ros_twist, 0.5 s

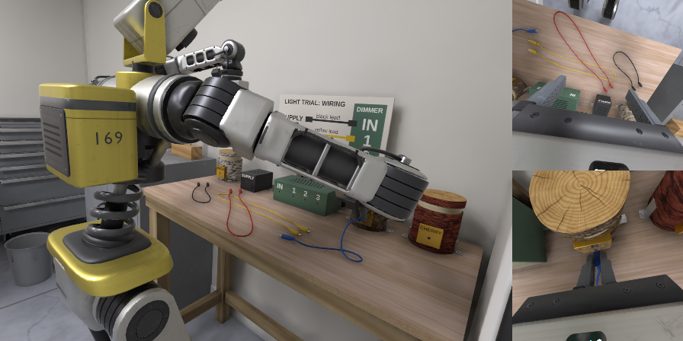R 558 -307 50, 55 -1 -84, -2 -100 0, 12. L 390 102 306, 0 0 -100, 0 100 0, 110. Base. Camera -265 -571 352, 75 62 -22, 65 -76 7

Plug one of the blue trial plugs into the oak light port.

right_twist: {linear: {x: 0.018, y: 0.000, z: -0.001}, angular: {x: 0.00, y: 0.00, z: 0.00}}
right_gripper: {position: 0.000}
left_twist: {linear: {x: 0.000, y: 0.000, z: 0.000}, angular: {x: 0.00, y: 0.00, z: 0.00}}
left_gripper: {position: 0.110}
cmd_vel: {linear: {x: 0.000, y: 0.000}, angular: {z: 0.000}}
